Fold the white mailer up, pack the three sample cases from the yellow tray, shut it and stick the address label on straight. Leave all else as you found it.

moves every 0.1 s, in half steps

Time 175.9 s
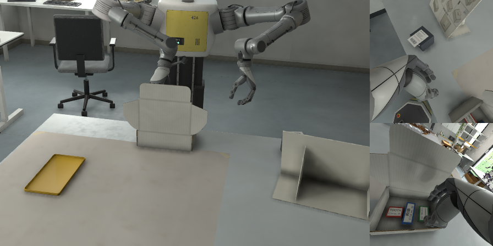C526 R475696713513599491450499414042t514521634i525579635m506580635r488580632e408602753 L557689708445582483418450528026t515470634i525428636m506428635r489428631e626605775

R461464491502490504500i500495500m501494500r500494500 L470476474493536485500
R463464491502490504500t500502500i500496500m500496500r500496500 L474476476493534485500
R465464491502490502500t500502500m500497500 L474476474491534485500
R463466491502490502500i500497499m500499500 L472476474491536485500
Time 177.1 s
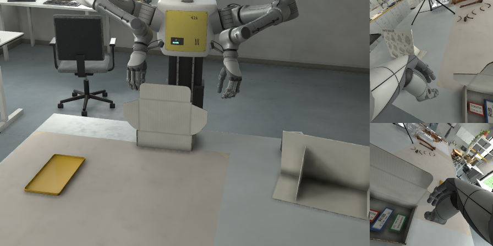C526 R450676705507600497469499405025t515530634i524571635m507571635r488573632e384591771 L539675690471596505454482587026t515470634i525428636m506428635r489428631e609599762

R459482479502492504500e483496517 L466486475493534485500
R462484475502492502500e483502513 L466490475493534485500
R464486469502490502500 L466492475493536485500
R469488464502488504500 L466492475491536485500
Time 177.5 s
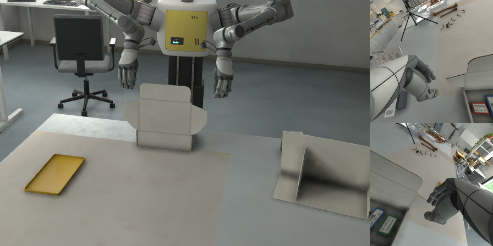C526 R441673700505600499475501403025t515530634i524571635m507571635r488573632e380591775 L532673684484599506477490597026t515470634i525428636m506428635r489428631e603599758

R475492460502486504500 L466494475491534485500
R483494457502486504500 L466494475493534485500
R489498455502486504500 L466496477493536485500
R493500457502486504500 L467496479493532487500
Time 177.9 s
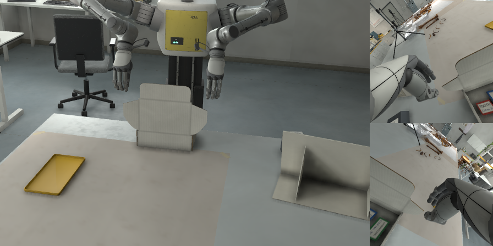C526 R437672690502600502485502401025t515530634i524571635m507571635r488572632e380593773 L525672679497600504502496600026t515470634i525428636m506428635r489428631e596600754

R498498474 L481498489494520494500
R501498492498498502500 L494498498
hold
hold
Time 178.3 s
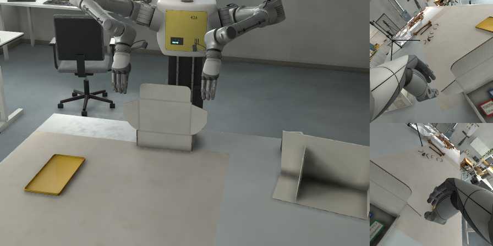C526 R436673686500600502489502401025t515530634i524571635m507571635r488572632e381595771 L523672676500600502511498599026t515470634i525428636m506428635r489428631e594601753

hold
hold
R502500500
R506498500 L502500502
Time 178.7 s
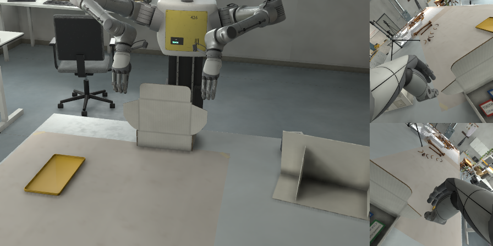C526 R436673686500600502488502401025t515530634i524571635m507571635r488572632e381595771 L523672676500600502511498599026t515470634i525428636m506428635r489428631e594601753

R506498502
hold
hold
hold
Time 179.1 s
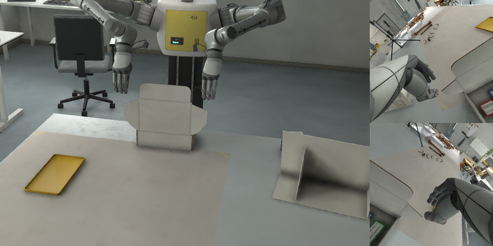C526 R437673686500600502488502401025t515530634i524571635m507571635r488572632e381595771 L523672676500600502511498599026t515470634i525428636m506428635r489428631e594601753

R514518507 L488518505500502500500
R525538510500502500500 L473538508498502500500
R525548508 L471548508498502498500
R520546504e522518476 L477546506
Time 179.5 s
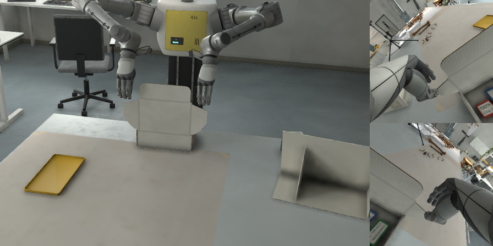C526 R441681687500600502488502401025t515530634i524571635m507571635r488572632e384597768 L518680677501600501512499599026t515470634i525428636m506428635r489428631e591604751

R514544505e520516479 L485544507
R510540507 L491542507
R506538504 L496540506
R506536502 L498538504
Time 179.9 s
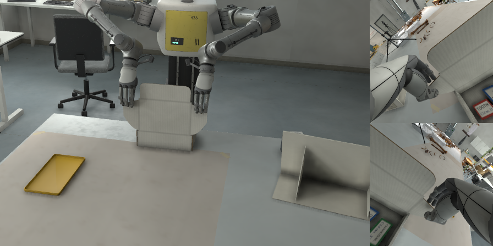C526 R443689687500600502488502401025t515530634i524571635m507571635r488572632e386600765 L516690678501600501512499599026t515470634i525428636m506428635r489428631e588608749

R504524502 L500524504
hold
L500498504
hold
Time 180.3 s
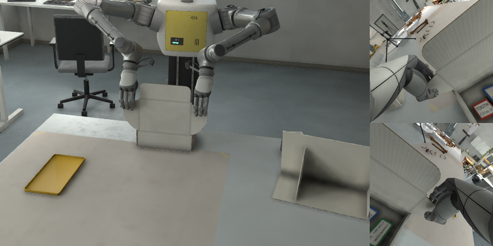C526 R443692687500600502488502401025t515530634i524571635m507571635r488572632e387602764 L516692678501600501512499599026t515470634i525428636m506428635r489428631e588610748

hold
L502498502
Rt501505500i500497501m500497501r500496500 Lt501496500i500504500m500503500r500504500
Rt501506500i500496500m500496500r500494500 Lt501494500i500506500m500505500r500505500
Rt501506500i500495500m500495500r500494500 Li500506500m500505500r500505500
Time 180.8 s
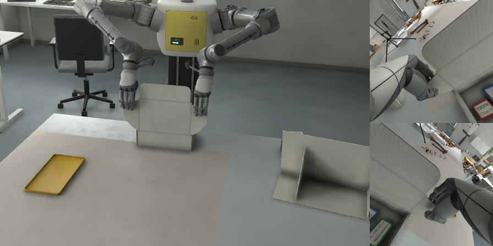C526 R443692687500600502488502401019t516534635i524569636m507569635r488569632e387602764 L516692678501600501512499599020t516467634i525431636m506431635r489431631e588610748

Rt501505500i500494500m500495500r500494500 Lt501495500i500506500m500505500r500505500
Rt501505500i500495500m500495500r500494500 Lt501495500i500506500m500505500r500505500
Rt501505500i500494500m500495500r500494500 Lt501495500i500506500m500505500r500505500
Rt501505500i500494500m500495500r500494500 Lt501495500i500506500m500505500r500505500
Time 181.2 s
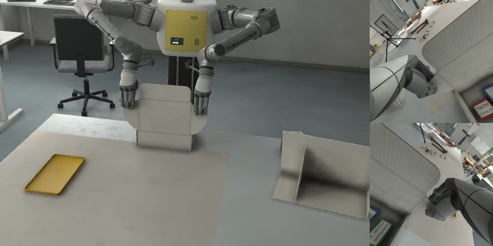C526 R443692687500600502488502401007t517540635i524563636m507563635r488562632e387602764 L516692678501600501512499599007t517461635i525439636m506437635r489437631e588610748

Rt501505500i500494500m500495500r500494499 Lt501495500i500506500m500505500r500505500
Rt501505500i500494500m500495500 Lt501495500i500505499m500505500r500505500
Rt500500499i500498500m500495500r500499499 Lt500500499i500502499m500505500r500505500
Rt501514495i499492497m500497499r500498499 Lt501487495i498509496m500503498r500507500
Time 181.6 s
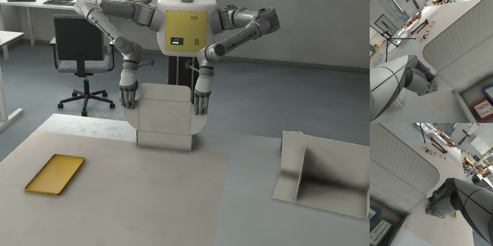C526 R443692687500600502488502401000t517541635i525558637m507558636r488558631e387602764 L516692678501600501512499599000t517459635i525443636m507442636r489442632e588610748

Rt503527488i497486493m499495496r500497499 Lt503474489i496515494m500505497r500505500
Rt505536481i496481490m499493494r501496498 Lt505464482i495520491m499507495r500505498
Rt504535482m499492495r501495498 Lt504465482r500507497
Rt504534483i496480490 Lt504466483i496521490m499507496
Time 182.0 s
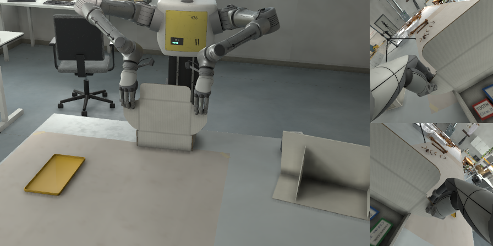C526 R443692687500600502488502401000t518544634i526557636m506558634r489557631e387602764 L516692678501600501512499599000t517457634i526444636m506444634r489445632e588610748

Rt504533483m500491496 Lt504466482r500506497
Rt504533483 Lt504466483r500507497
Rt504533483 Lt504466483
Rt504533483 Lt504466483
Rt504533483 Lt504466483
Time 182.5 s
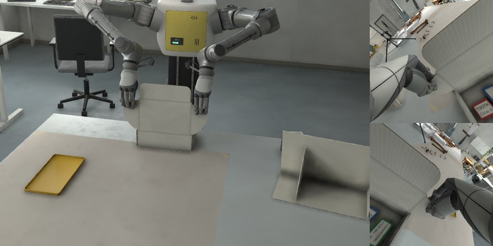C526 R443692687500600502488502401000t518544634i525558636m507557635r489557631e387602764 L516692678501600501513499599000t517457634i525444636m506444634r488445632e588610748

Rt504533483 Lt504466483
R502496504t504533483 Lt504466483
Rt504533483 L502496504t504466483m500506497
Rt504533483 Lt503466483
Rt504533483 Lt503466483
Rt504533483m499492496 Lt503466483
R500498502500502500500t504533483 Lt503466483r501507497
R502498504502508500500t504533483 L500498504502492500500t503466483
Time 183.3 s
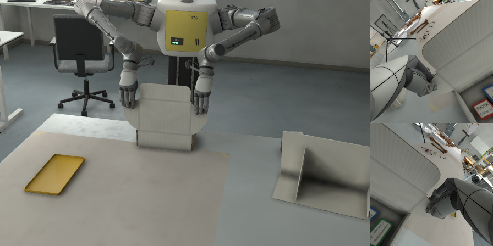C526 R443692687500600502487502401000t518544634i525558636m507557635r489557631e387602764 L516692678501600501512499599000t517457634i525444636m506444634r488445632e588610748

R502496506504514500500t504533483 L502498506504484500500t503466483
R501496508506518498500t504533483 L501498508506482500500t503466483e477496492
R501498508506520498500t504533483 L501498508508480499500t503466483r500508496
R501498508508526499500t504533483 L501498510510472499500t503466483
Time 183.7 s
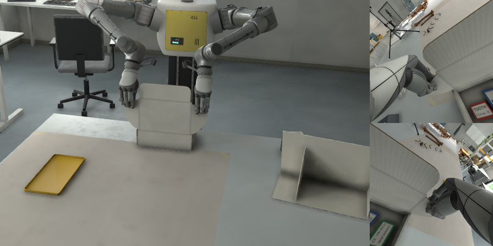C526 R443692689502600506473506404000t518544634i525557636m507558635r489557631e389601763 L516692679500600506498494600000t517457634i525444636m506444634r488445632e585608748

R503498510510534497500t504533484 L501498510512466501500t503466483
R505498510512538497500t504533484 L501498512512462501500t503466483
R505498510512538495500t504533483 L499498512512462501500t503466483
R505496510510538495500t504534483i496481491r500494497 L499498512512462503500t503466483i496520491m500505498
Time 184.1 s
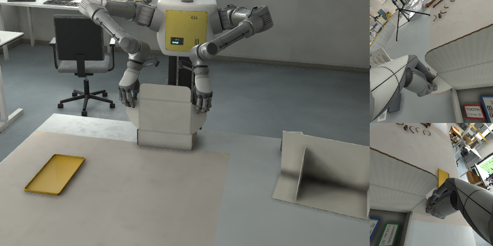C526 R444692690508599513449515415000t517544634i525557635m507558635r489557631e393601760 L516692681496599514471485595000t517457634i525444636m506444634r488445632e579608746

R505496510511538493500t504534483 L497498512512462505500t502466483
R507498511511538493500t504534483 L497498512512460505500t502466483
R507498511509538493500t504534483r500495498 L497498512512462505500t502466483i497520490
R509498511509538491500t504534482i493483492 L497500512512462507500t502466483
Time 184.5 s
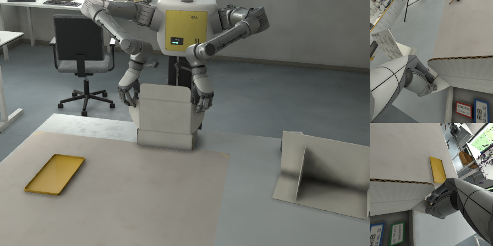C526 R445692692517597517429524434000t517543634i528556635m507557635r489557631e396603758 L515692683488597520447477581000t517458634i523444636m506444635r488446631e575609745

R509498511509538489500t504535482 L497500514512462507500t502465483
R511498513503538488500t505535482 L497500518507462509500t502465482r501506497
R509500519499538490500t505535482i496481491 L496500520503462510500t502465482
R510502521497538492500t505535483 L496502522499462510500t502465483
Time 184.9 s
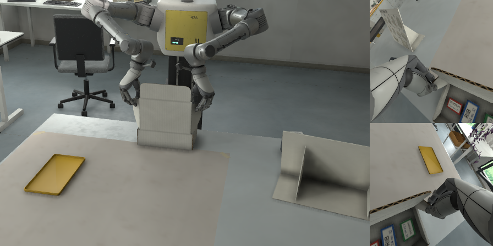C526 R447692695528595512416530456000t517543634i525557636m507557635r489556630e396604757 L514692686476595518428470563000t517458634i523444636m506444634r489447631e574610745

R510502521494538494500t505534483r500497499e506500496 L494502524495462508500t502466483
R513502519492538493500t505535483e508498497 L494504524493462508500t502466483r500505497
R515504519492538495500t505535483 L492504521493462508500t502465483
R515504517490538495500t505535483 L492506519494462506500t501465483r500504498
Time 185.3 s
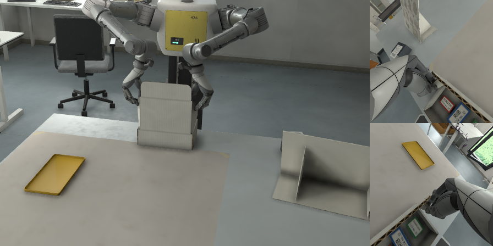C526 R450692698532595498407531479000t517543635i525557636m507558635r489556630e397602757 L512692690469595504415470542000t517458634i523443636m506444634r489447631e575610745

R515504517490538495500t505535482m499492497 L490506519493464508500t501465483
R515506515490538495500t505535482 L490506519493464508500t501465483
R515506515490536493500t505535482 L491506517493462510500t501465483
R515506513491536491500t505535482 L489508517493462510500t501465483
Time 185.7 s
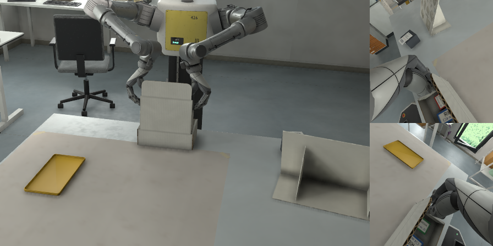C526 R452693700531593482405532503000t517543634i525557636m506558635r489556630e399602756 L510693693465593489407468520000t517458634i523443636m506444634r489446631e573609745

R515508513488534493500t505535482 L491508517491466509500t501465483
R511512519480522496500t505535482m500492496 L494514522483480509500t501465483
R508518527474508498500t505535482 L500520530475492508500t501465483
R506522533470500500500t505535482 L503522534471500508500t501465483
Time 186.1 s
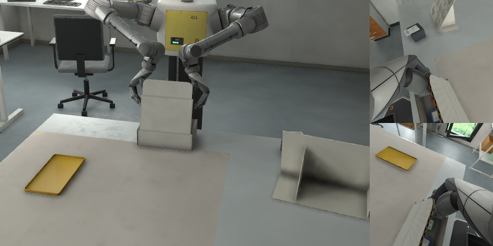C526 R454696704528589464407534511000t517543634i525557636m507558635r489556630e400602756 L510696697464589471407466512000t517458634i523444636m506443635r489446631e574608745

R506524533468498502500t505535482 L504526532469502508500t501465483
R506526531468498502500t505535482e513500493 L504528530469502506500t501465483m500505498e500498500
R506528529470498500500t505535482 L504530528471502506500t500465483e494504498
R504530526470498502500t505535482 L504532526471502506500t500465483e490514495
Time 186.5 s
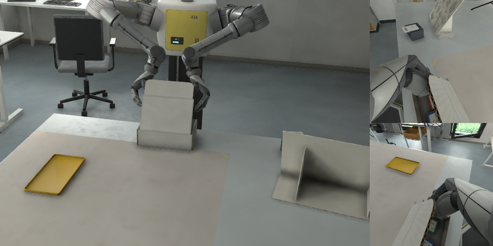C526 R455700710527579445406533502000t517543634i526557636m507558635r489557630e403601755 L510700703461579452408467521000t517458634i523444636m507443635r489446631e574607745

R504530524470498502500t505535482 L504532524469502506500t500465483i497520491e486524493
R502532524469494506500t505535482 L504534522470506502500t500465483e479524492
R500532522469490510500t505535482 L506534523470510498500t500465483i497519491e475530492
R500532520469490512500t505535482 L506534521470512496500t500465483
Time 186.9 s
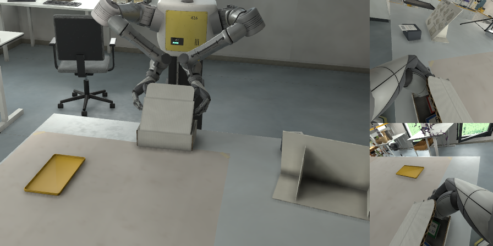C526 R454706714525566429404526491000t517543634i526557636m507558635r489557631e409607751 L511706707459566437409474531000t517458634i524444636m507443635r489445631e570611744

R501530518473490510500t505535482 L505532518470510496500t500465483
R501520512484492505500t505535482m499492497 L503522512482508499500t500465482
R502508506494496502500t505535482 L502510506494504500500t500465483
Rt505535482 Lt500465483i497520491
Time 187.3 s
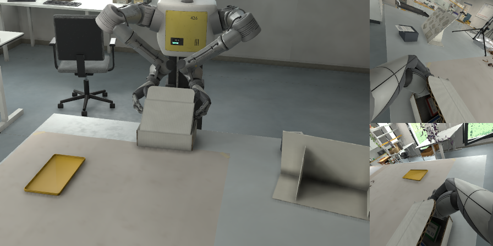C526 R454709715524559423403521486000t517543634i526557636m507558635r489557631e415614748 L512709708458559431409480537000t517458634i523444636m507443635r489445631e565616742

Rt505535482 L500502502t500465483
Rt504527488i496485493m500494497r500497499 Lt499468484i497517492m499504498
Rt501510497i499495498m500498499r500499500 Lt498475489i497512495m499502499r500505498
Rt500499500i501500500m500501500r500501500 Lt497479492i497509496m499500500r500504498
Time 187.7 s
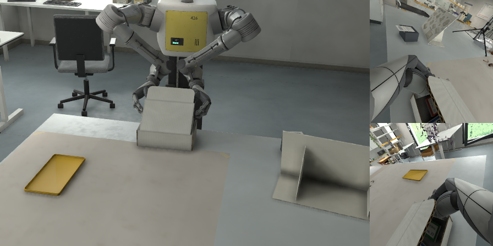C526 R454709715524559423403521486000t517542635i525558636m507558635r489557631e415614748 L512709708459559431409480537000t517459634i526444636m506443635r488445631e565617742

Ri501500500 Lt496483494i498507498m500499501
R502498502500498498500i500501500m500501500r500501500 Lt496485495i498506498m501498501
Rt500500499m500501500r500501500 Lt496487496r500503498
Rt500498500i499503500m500503500r500503500 Lt496488496i499506498
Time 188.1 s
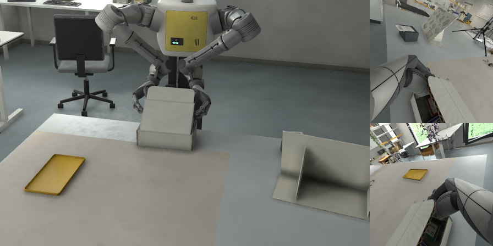C526 R455709716525559424404522485003t517541634i526560636m507560635r489559631e414614748 L512709708458559431409479537001t517459635i525443636m507441636r488445631e566617742

Rt499493500i499508500m500507500r500507500 Lt497489496m500503498
Rt499492500i499512500m499510500r500509500 Lt497489496i499505498r501502499
Rt499495500i499508499 Lt497490497m499502499r501501499
Ri500502499m500502500 Lt497490497
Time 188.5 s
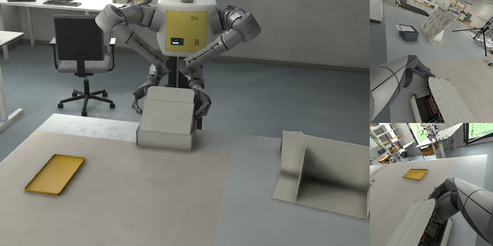C526 R455709715525559424404522485020t516533634i525570635m506570635r489568631e414614748 L512710708458559431410479537000t517460635i525444636m506442635r489444631e566617742

Ri500498500 Lt497490497i499504499
Lt497490497r500501500
Rm500499500 Lt497490497m500501500
Lt497490497
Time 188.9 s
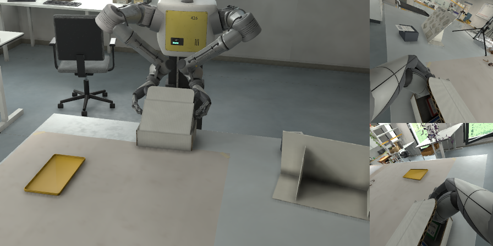C526 R455709715525559424404522485018t516533635i525568636m507568635r489568631e414614748 L512709708458559431410479537001t517460635i525444636m506442635r489444631e566617742

Lt498490497
Lt498491497
Lt498491497
Lt498491497
R500500502 Lt498490497
Lt498490497
Lt498490497
Lt498490497
Lt498490497
Lt498490497
R501492512 Lt498490497
R504482530500502498500 Lt498490497
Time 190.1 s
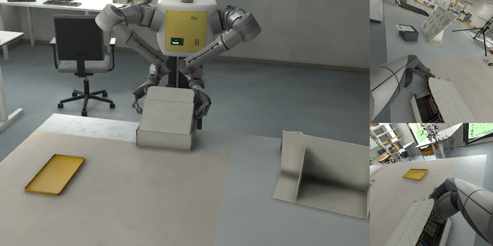C526 R455709717525559424404522485018t516533635i525568636m507568635r489568631e414614748 L512710708458559431410479537001t517460635i525444636m506442635r489444631e566617742

R503474544498502496500 Lt498490497
R498472548e500488502 Lt498490497
R481476543500500500500e492480505 Lt498490497
R455482535502498504500 Lt498490497
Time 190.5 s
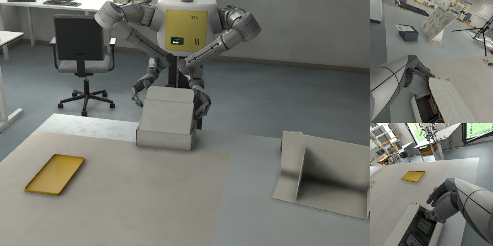C526 R452703726526559423404523485018t516533635i525568636m507568635r489568631e413611749 L512710708458559432410479537001t517460635i525444636m506442635r489444631e566616742

R436478519508494505500 Lt498490497
R434466499520494500500 Lt498490497
R443456482529494494500 Lt498490497
R458452469533496488500 Lt498490497
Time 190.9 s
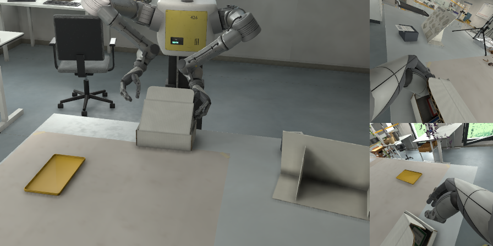C526 R439697725530569434405527485018t516533635i525568636m507568635r489568631e397597759 L512710708458560432410479537001t517460635i525444636m506442635r489444631e566616742

R471450464533496486500 Lt498490497
R475450462533496486500 Lt498490497
R475452462535494487500 Lt498490497
R473452462535494487500 Lt498490497
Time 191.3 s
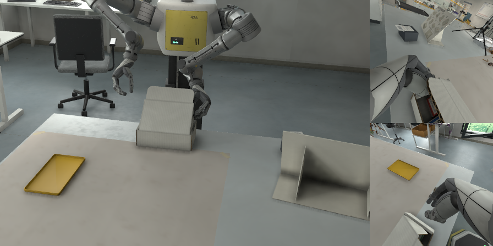C526 R434688717539580454408539491018t516533635i525568636m507568635r489568631e383586775 L512710708458560432410479538001t517460635i525444636m506442635r489444631e566616742

R480460468525496488500e475488532 Lt498490497
R491480485513498493500 Lt498490497
Lt498490497
Lt498490497
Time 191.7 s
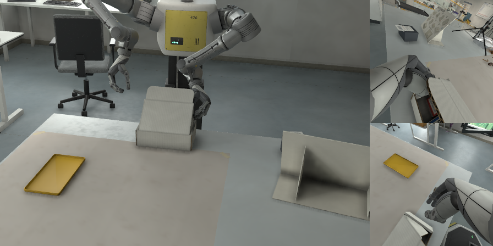C526 R432684715543582462410544493018t516533635i525568636m507568635r489568631e379584780 L511710708458560432410479538001t517460635i525444636m506442635r489444631e566616742

Lt498490497
R502498502 Lt498490497
Lt498490497
Rt501509499i501514502m500506502r500501501 Lt498490497
Rt505528495i503543498m500532506r499514504 Lt498490497
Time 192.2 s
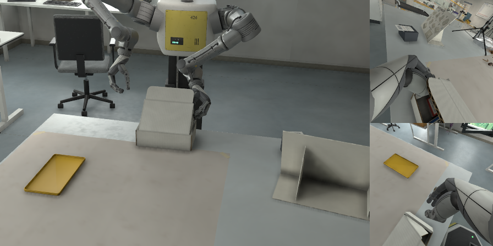C526 R432684715543582462410544493019t516538634i526575637m507571636r489569632e379584780 L511710708458560432410479538001t517460635i525444636m506442635r489444631e566616742

Rt511554481i504568484m500565498r497547501 Lt498490497
Rt513559470i502566472m498580480r494568488 Lt498490497
Rt510545471i500541476m498558476r493570471 Lt498490497
Rt505522482i500518485 Lt498490497
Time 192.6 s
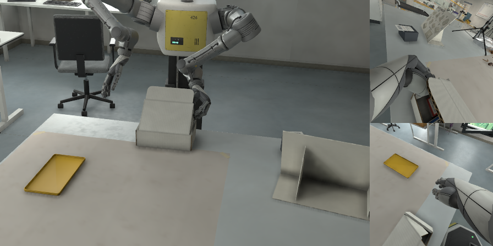C526 R432684715543582462410544493036t529600606i528648612m505655621r482646616e379584780 L511710708458560432410479538001t517460635i525444636m506442635r489444631e566616742

Rt501505496i500508492m499511490r498511492 Lt498490497
Rt500498502i501500500m500497503r500497502 Lt498490497
Rt499496501i502492508m500446520r501472517 Lt498490497
Rt499490499i503476519m501395498r505418511 Lt498490497
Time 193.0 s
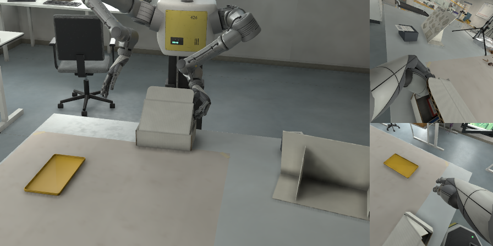C526 R432684715543582462410544493022t529599606i530647614m505628634r482635622e379584780 L511710708458560432410479538001t517460635i525444636m506442635r489444631e566616742

Rt499489496i502473519m501397454r507395469 Lt498490497
Rt499491497m500439437r506422436 Lt498490497
Rt499491498 Lt498490497
Rt499491498i500494502m500498486 Lt498490497
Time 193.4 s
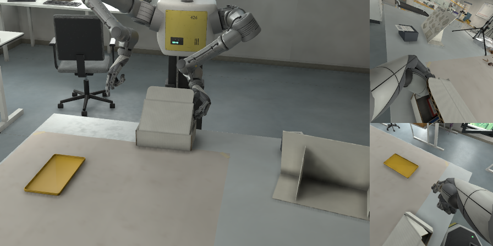C526 R432684715543582462410544493000t528595606i531624629m505542575r489540567e379584780 L511710708458560432410479538001t517460635i525444636m506442635r489444631e566616742

Ri500494502m500500493r500501493 Lt499490497
R508500499m500501495 Lt499490497
R536508473510500499500 Lt499490497
R568518445520500498500t500497500 Lt499490497
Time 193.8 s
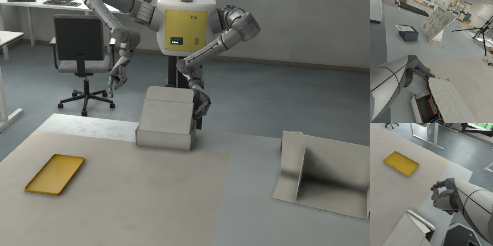C526 R436686711543583466411545496000t528589602i531619631m505543570r489541563e382585777 L511709709458560432410479537001t517460635i525444636m506442635r489444631e566617742

R588524430524498496500t500498500 Lt499490497
R592524429525498494500 Lt499490497
R588524430525500494500t500498500 Lt499490497
R585524432523500494500t500498500 Lt499490497
